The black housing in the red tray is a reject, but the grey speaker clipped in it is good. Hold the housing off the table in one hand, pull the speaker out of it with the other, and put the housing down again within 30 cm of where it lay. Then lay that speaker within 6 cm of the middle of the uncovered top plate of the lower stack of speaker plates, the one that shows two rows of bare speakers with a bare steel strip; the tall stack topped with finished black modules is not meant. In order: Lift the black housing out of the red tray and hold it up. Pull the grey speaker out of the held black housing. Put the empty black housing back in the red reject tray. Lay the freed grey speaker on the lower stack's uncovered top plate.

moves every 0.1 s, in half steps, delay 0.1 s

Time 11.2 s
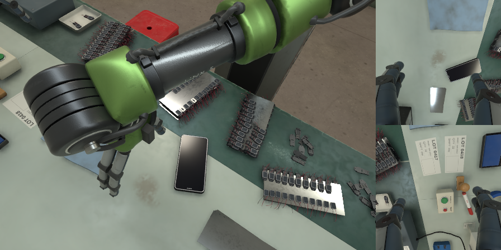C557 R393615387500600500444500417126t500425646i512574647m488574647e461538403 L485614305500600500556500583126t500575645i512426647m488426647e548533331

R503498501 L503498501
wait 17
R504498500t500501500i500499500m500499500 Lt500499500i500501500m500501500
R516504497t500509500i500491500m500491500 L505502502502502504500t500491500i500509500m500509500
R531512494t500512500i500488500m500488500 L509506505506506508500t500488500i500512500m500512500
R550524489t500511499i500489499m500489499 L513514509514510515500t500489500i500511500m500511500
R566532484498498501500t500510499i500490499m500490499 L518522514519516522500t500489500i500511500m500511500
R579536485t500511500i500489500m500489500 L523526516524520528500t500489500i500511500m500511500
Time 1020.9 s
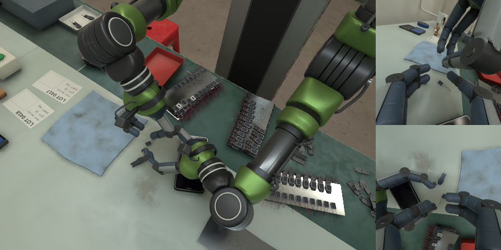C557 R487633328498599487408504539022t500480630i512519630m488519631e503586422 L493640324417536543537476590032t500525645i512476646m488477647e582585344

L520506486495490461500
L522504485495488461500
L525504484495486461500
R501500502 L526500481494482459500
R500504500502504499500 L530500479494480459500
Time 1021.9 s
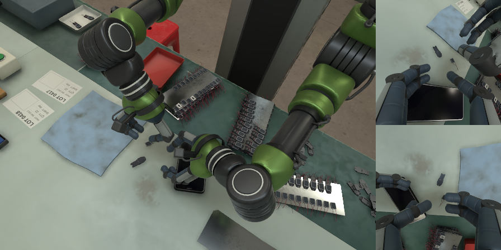C557 R486637326498599490413504549022t500480630i512519630m488519631e503586421 L504642316442578524499470596032t500525645i512476646m488477647e590586352

R487544486510538498500 L542486476497468461500
R487544486510538498500 L542484478495466462500
R488542488509536496500 L543482479496464464500
R490538487507534497500 L543480479497464466500
R491532491505528497500 L544478481498462468500
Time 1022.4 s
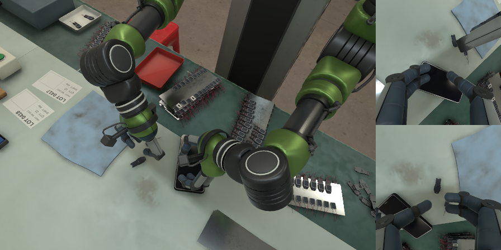C557 R483645324499600497428501569022t500480630i512519630m488519631e501586418 L512639311461592511470476593032t500525645i512476646m488477647e593586357

R495524494504522500500 L543476484499460470500
R496514497 L542474487500460471500
L541474489499460474500
R500500500500502500500 L540474490500460476500
L539474493500460478500
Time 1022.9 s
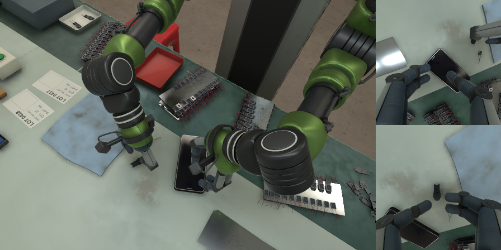C557 R482649322500600500436500577022t500480630i512519630m488519631e501586417 L521635308478598503443485581032t500525645i512476646m488477647e596586361

L538474495501460479500
L535472499500460482500
L533472500499462485500
L531474501500464487500
R501500502 L528474502501466488500
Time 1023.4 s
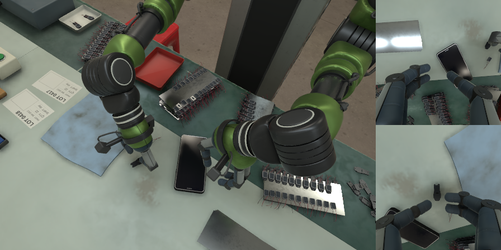C557 R482649322500600500437500577022t500480630i512519630m488519631e501586417 L528630307491600499422494562032t500525645i512476646m488477647e599586365

L526476503502468490500
L522478505501470493500
L520480504501472493500
L517482503502474495500
L515484504502478495500
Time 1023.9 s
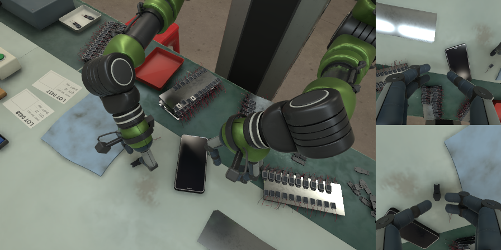C557 R482649322500600500437500577022t500480630i512519630m488519631e501586417 L533625307497600499411498545032t500525645i512476646m488477647e601585368

L513486505501482497500
L511488504501486497500
L508490503499490498500
L505492502500492500500
L504496503500496500500
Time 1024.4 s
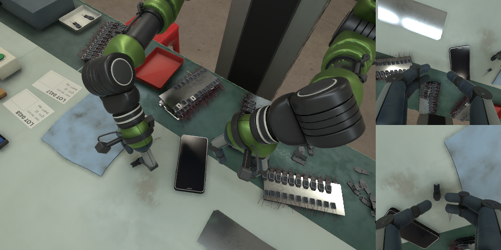C557 R482649322500600500437500577022t500480630i512519630m488519631e501586417 L535623307500600500406500534032t500525645i512476646m488477647e603585369

hold
hold
hold
R501508502
R501518502
R501528502
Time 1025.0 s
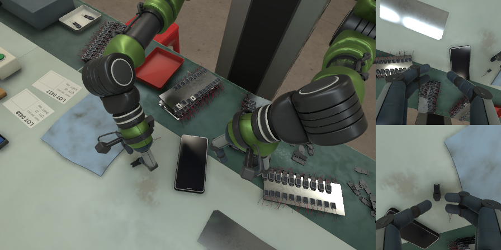C557 R482651322500600500437500577022t500480630i512519630m488519631e501586417 L535623307500600500406500533032t500525645i512476646m488477647e603585369

R500530500
R501528502
R500522500
R501518502
R501512502
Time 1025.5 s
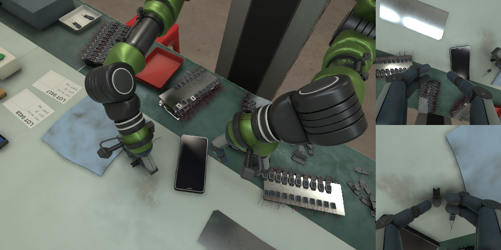C557 R482656322500600500437500577022t500480630i512519630m488519631e501586416 L535623307500600500406500533032t500525645i512476646m488477647e603585369

R501508502
hold
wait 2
Rt500505500i500495500m500495499
hold
Ri500495500m500495500
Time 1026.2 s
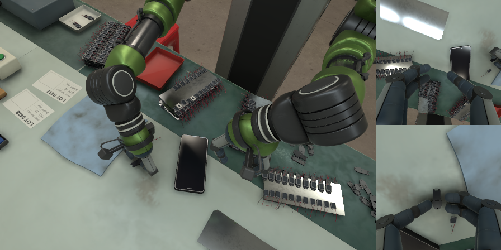C557 R482657322500600500437500577017t500483629i512517630m488517631e501586416 L535623307500600500406500533032t500525645i512476646m488477647e603585369

R501500502t500504500i500495500m500495500
Rt500504500i500495500m500495500
Rt500504501i500495500m500495500
Rt500500499i500499499m500499499
Rt500502498i500498498m500498498
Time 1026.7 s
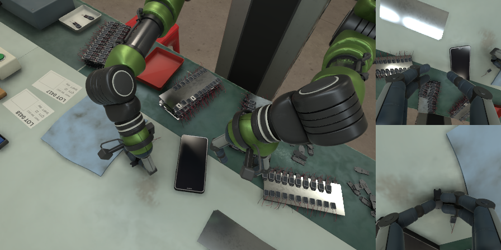C557 R482657322500600500437500577008t500487630i512512632m488512631e501586416 L535623308500600500406500533032t500525645i512476646m488477647e603585369

hold
Rt500503499i500497499m500497499
hold
hold
hold
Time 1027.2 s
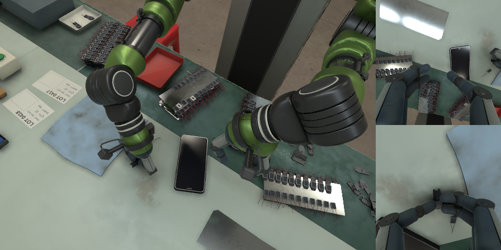C557 R482657322500600500437500577006t500488628i512512631m488511630e501586416 L535623307500600500406500533032t500525645i512476646m488477647e603585369

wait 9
R501496502
R501490502
R501484502
R501476502
R501472502
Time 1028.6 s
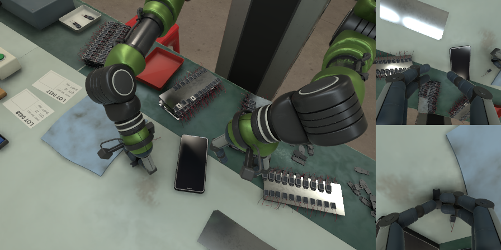C557 R482655322500600500437500577006t500488628i512511631m488511630e501586416 L535623307500600500406500533032t500525645i512476646m488477647e603585369

R501466502
R501462502
R500458500
R501458502
R501462502
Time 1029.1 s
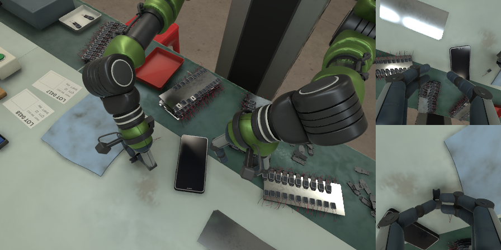C557 R482649322500600500437500577006t500488628i512511631m488511630e501586417 L535623308500600500406500533032t500525645i512476646m488477647e603585369

R501472502
hold
hold
hold
hold
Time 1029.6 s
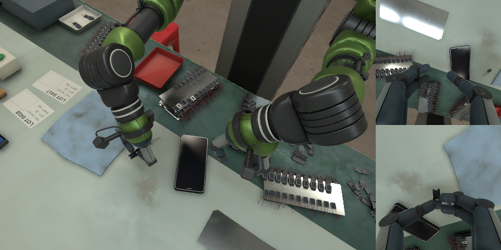C557 R482644322500600500437500577006t500488629i512511631m488511630e501586417 L535623307500600500406500533032t500525645i512476646m488477647e603585369

L501498502
R501490502e499492498 L501490502e499492498
R501476502e499476498 L501476502e499478498
R501456502e499460498 L501458502e499460498
R501440502e500448500 L501440502e498450496
R501432502e500444500 L501432502e498444496
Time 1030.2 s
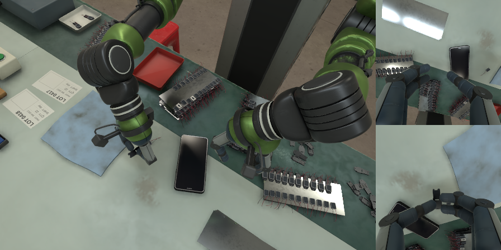C557 R482640322500600500437500577006t500488629i512511631m488511630e501582417 L535619308500600500406500533032t500525645i512476646m488477647e603580369

R501436502e499442498 L501434502e498444496
R501438502e499442498 L501438502e499444498
R500442500e499442498 L501442502e499444498
R502442499e499442498 L501444502e499444498
R503444501e499442498 L501444502e499444498
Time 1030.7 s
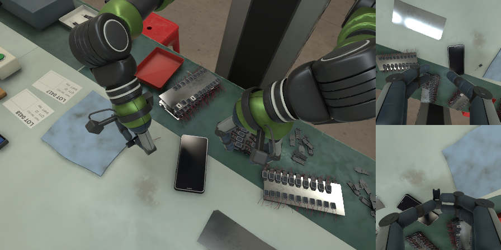C557 R482628322500600500437500577006t500488629i512511631m488511630e501570417 L535606308500600500406500533032t500525645i512476646m488477647e603569369

R501448502e500444500 L501448502e500444500
R501458502e500446500 L501458502e501446502
Re499462498 L501474502e501462502
hold
hold
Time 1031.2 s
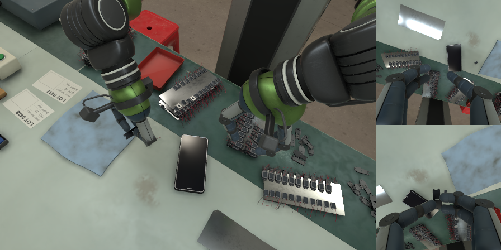C557 R482620322500600500437500577006t500488629i512511631m488511630e501561417 L535598308500600500406500533032t500525645i512476646m488477647e603560369

hold
hold
Lt500500501m500499500
Lt500508503i500492503m500491502
Lt500524505i500480504m500480503
Lt500536502i500463502m500466503
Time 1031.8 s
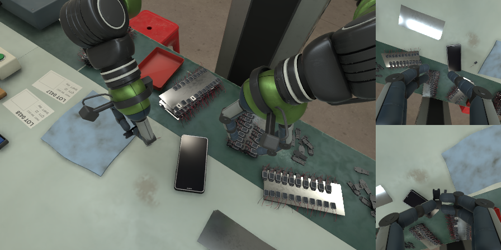C557 R482620322500600500437500577006t500488629i512511631m488511630e501561417 L535598308500600500406500533050t500534649i512468649m488468649e603560369

Lt500540497i500464499m500467500
Li500475497m500474497
Li500487497m500485497
Lt500505498i500491497m500489497
Lm500493498
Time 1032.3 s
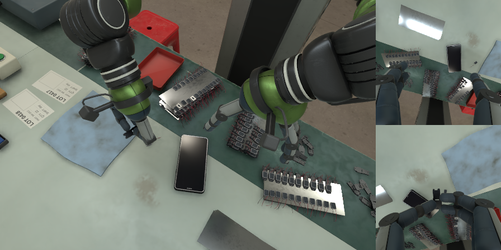C557 R482620322500600500437500577006t500488629i512511631m488511630e501561417 L535598307500600500406500533126t500574646i512430647m488430648e603560369

R500498504 Lt500495500i500503499m500503499
R499502512500494500500 Lt500488500i500512500m500511500
R498506523500488500500 Lt500488500i500512500m500511500
R495514540500478500500 Lt500489500i500511500m500510500
R493520554500470500500 Lt500489500i500511500m500510500
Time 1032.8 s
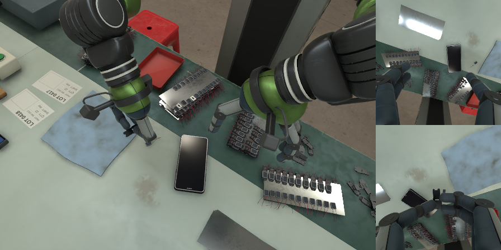C557 R482620325500600500433500574006t500488629i512511631m488511630e502561418 L535598307500600500406500533104t500561646i512441647m488440647e603560369

R490526567500462500500 Lt500489500i500512500m500510500
R487528575500458500500 Lt500489500i500512500m500510500
R487530579500456500500 Lt500489497i500512494m500510498
R488532581500456500500 Lt500489492i500512489m500511494
R488532581502456499500 Lt500487486i500512485m500512488
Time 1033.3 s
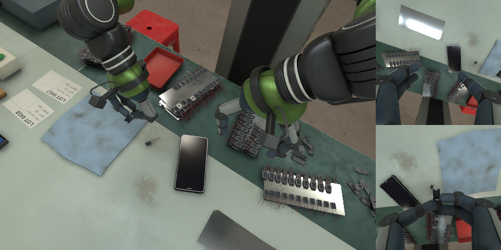C557 R479626339500600500415500553006t500488629i512511631m488511630e505561424 L535598308500600500406500533067t500543643i512461641m488457645e603560369

R488532581502454499500 Lt500488487i500511490m500512486
R488530581502454499500 Lt500489492i500510495m500511490
R488530581500454500500 Lt500489496i500510498m500510495
R488530581500454500500 Lt500491499i500506499m500510498
R488530581500454500500 Li500506499m500506499
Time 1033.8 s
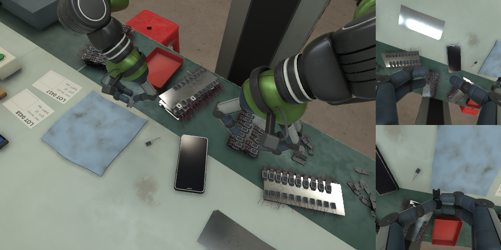C557 R476632355500600499403500524006t500488629i512511631m488511630e509560428 L535598308500600500406500533032t500525630i512477631m488475631e603560369

R490530582502456499500 Lt500495500i500505500m500505500
R493530583503456501500 L499502503t500498500i500501500m500502500
R500528584503456501500 L492510506500504500500t500497499i500501500m500502500
R510526586501456502500 L480520514500510500500t500498500i500502500m500503500
R521522590500456500500 L465538523500518500500t500498499i500502499m500501499
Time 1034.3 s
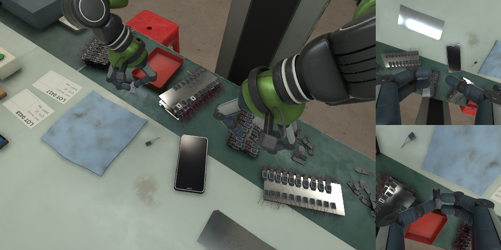C557 R475638371500600500400500494006t500488629i512511631m488511630e513560431 L534599308500600500406500535023t500520629i512480631m488480631e603560369

R533518593500458500500 L449552533500526500500t500497498i500503499m500502499
R540516594500458500500 L437566539500530500500t500500501i500501500m500501500
R547516595503460501500 L429572542500534500500t500501501
R548514592503460501500 L427576546500534500500t500501501
R546514587503462501500 L425576547501536502500
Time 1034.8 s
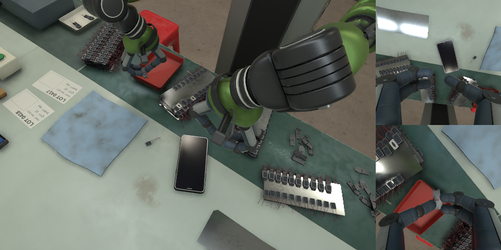C557 R482642389500600500406500466006t500488629i512511631m488511630e523556439 L522611315501600500415501552020t500519629i512482630m488481630e601561363

R537510573500468500500 L425578547501536502500
R528508555500478500500 L424576545501536502500
R518504533500486500500 L427578546501536502500
L427576546501534502500
L427576546501534502500
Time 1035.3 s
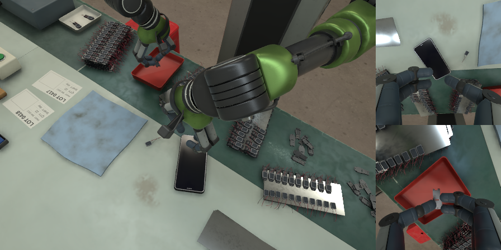C557 R487643399500600500412500452006t500488629i512511631m488511630e530553444 L507627324501600500430500572020t500519629i512482630m488482630e592561356

L426576544499534503500
L429574542499532503500
L435572540501528502500
L447564534501520502500
L458556529
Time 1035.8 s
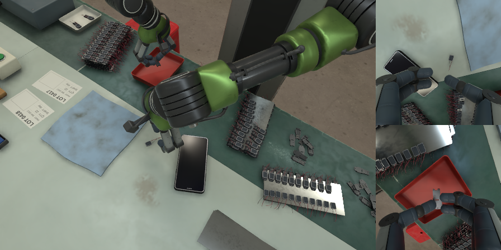C557 R487644400500600500413500452006t500488629i512511631m488511630e530553444 L493642332500600500446500584020t500519629i512482630m488482630e578560350

L471546523
L477538517
hold
hold
L499504503
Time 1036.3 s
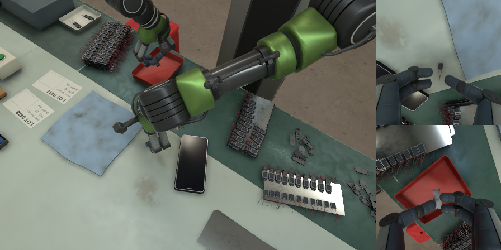C557 R487644399500600500413500452006t500488629i512511631m488511630e530553444 L489649335500600500448500585020t500519629i512482630m488482630e572558348

hold
hold
hold
L500510500500498500500
L500520500500494500500
L500528500
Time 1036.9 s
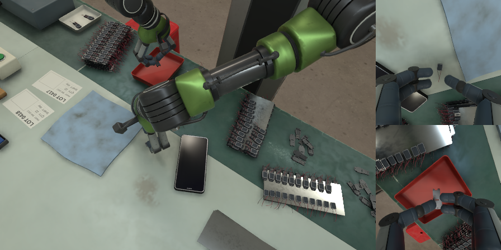C557 R487644399500600500412500452006t500488629i512511631m488511630e530553444 L488650335500600500448500585020t500519629i512482630m488482630e571558348

L500532500
L503530501
L503526501
L501518502
L500512500
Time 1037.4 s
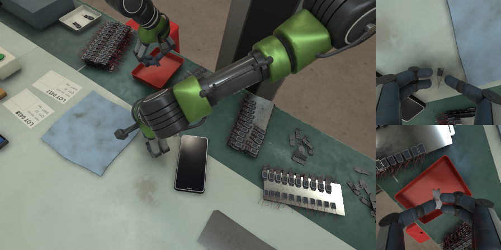C557 R487644399500600500412500452006t500488629i512511631m488511630e530553444 L488656335500600500446500584020t500519629i512482630m488482630e568557347

L500508500
L503504501
hold
hold
Lt500496500i500505500m500505500
hold
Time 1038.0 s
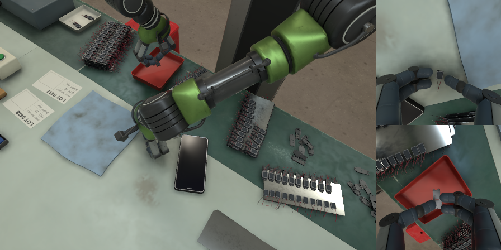C557 R487644400500600500412500452006t500488629i512511631m488511630e530553444 L488657335499600500446499584020t500519629i512482630m488482630e567557346

Lt500496500i500505500m500505500
Lt500496501i500505500m500505500
Lt500496501i500505500m500505500
Lt500496501i500505500m500505500
Lt500496500i500505500m500505500
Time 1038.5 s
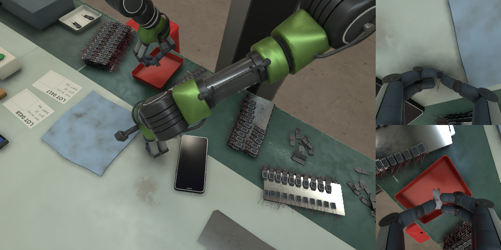C557 R487644400500600500412500452006t500488629i512511631m488511630e530553444 L488657335499600500446500584005t500512629i512490631m488490630e567557346

Lt500501500i500500499m500505500
Lt500499500i500501499m500500499
Lt500498498i500502498m500501498
Lt500497499
Lm500501500
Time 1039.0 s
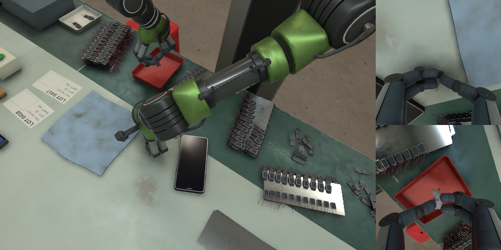C557 R487644399500600500412500452006t500488629i512511631m488511630e530553444 L488657335500600500446500584002t500511628i512491631m488492630e567557346

Li500503499
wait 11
L503498501
L503496501
L503492501
L502486499
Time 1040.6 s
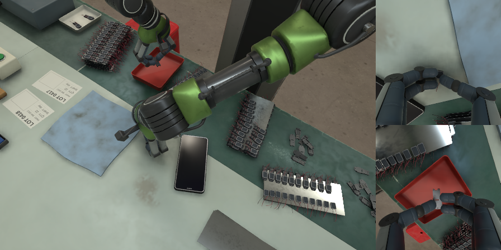C557 R487644399500600500412500452006t500488629i512511631m488511630e530553444 L488656335500600500446500584002t500510629i512491631m488493630e568557347

L500482500
L500480500
L501484502
hold
hold
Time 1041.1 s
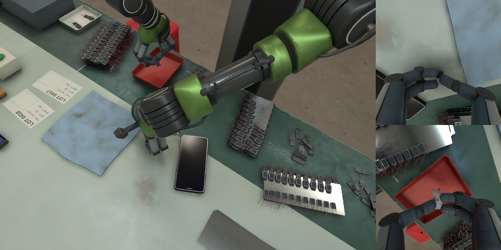C557 R487644399500600500412500452006t500488629i512511631m488511630e530553444 L488653335500600500446500584002t500510629i512491631m488493630e570558347

hold
hold
L502488499
L502476499
L502462499
R503500501 L503456501
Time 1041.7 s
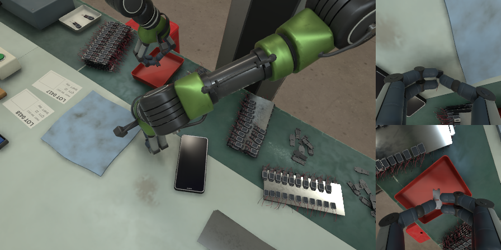C557 R487644399500600500412500452006t500488629i512511631m488511630e530553444 L488651335500600500446500584002t500510629i512491631m488493630e571558348

R508508503500496500500 L501454502
R515518504500492500500 L501458502
R523530507500486500500 L503470501
R526538508500484500500
R523542507500486500500
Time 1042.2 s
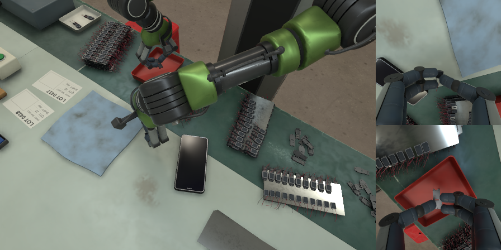C557 R490647400500600500415500447006t500488629i512511631m488511630e528553446 L489644335500600500446500584002t500510629i512491631m488493630e574559349

R516542506500490500500
R510538502
R505532502
R503522501
R503516501
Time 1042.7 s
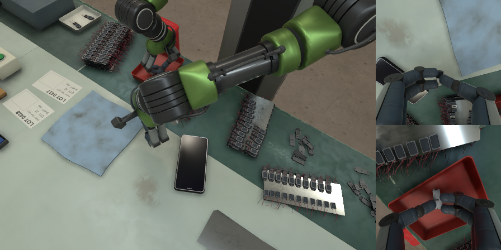C557 R492655401500600500418500443006t500488629i512511631m488511630e526554446 L488643335500600500446500584002t500510629i512491631m488493630e574559349

hold
hold
hold
hold
Rm500498499
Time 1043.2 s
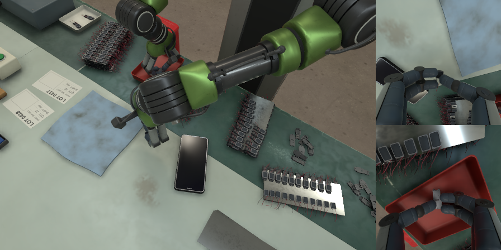C557 R492656401500600500418500443006t500488628i512511631m488511631e525554445 L488643335500600500446500584002t500510629i512491631m488493630e574559349

Rt500498500i500502499m500502499
Rt500494501i500506500m500506500
Rt500493501i500507500m500507500
Rt500493502
hold
Rt500497501
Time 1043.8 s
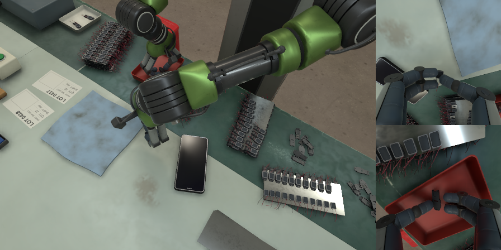C557 R492656401500600500418500443019t500481629i512518630m488517630e525554445 L488643335500600500446500584002t500510629i512491631m488493630e574559349

hold
hold
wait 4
R501494502
R501484502
R501470502
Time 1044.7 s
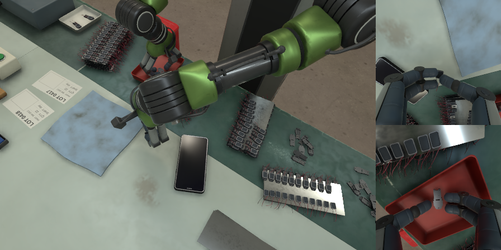C557 R492655401500600500418500443022t500479630i512518630m488518630e526554446 L488643335500600500446500584002t500510629i512491631m488493630e574559349

R503458501t500501500
R503448501
R503444501
R500456500
hold
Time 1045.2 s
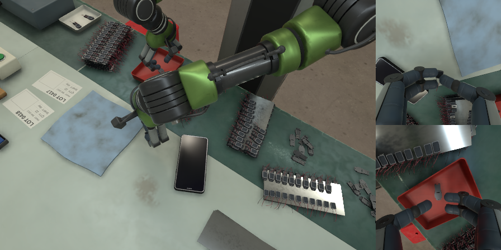C557 R492646401500600500418500443021t500480630i512518630m488518630e528552449 L488643335500600500446500584002t500510629i512491631m488493630e574559349

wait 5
R502500499
hold
hold
R502500499
hold
hold
R492498493500506500500
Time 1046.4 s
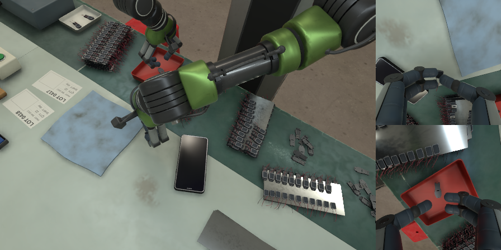C557 R492645401500600500418500443021t500480630i512518630m488518630e528552449 L488643335500600500446500584002t500510629i512491631m488493630e574559349

R479496483500512500500
R458492467500522500500
R440490453500530500500
R423486441500538500500
R414486435500544500500
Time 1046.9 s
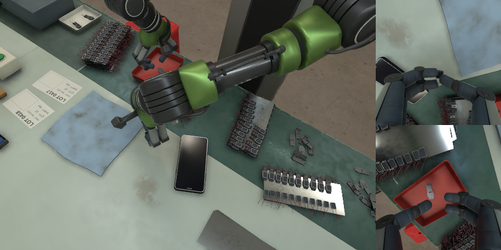C557 R485644395500600500412500453021t500480630i512518630m488518630e526555441 L489643335500600500446500584002t500510629i512491631m488493630e574559349

R407482434500548500500
R406480436500550500500
R402476443499550503500
R400472448499552503500 L502498504
R400470452501552502500 L508498512500498500500
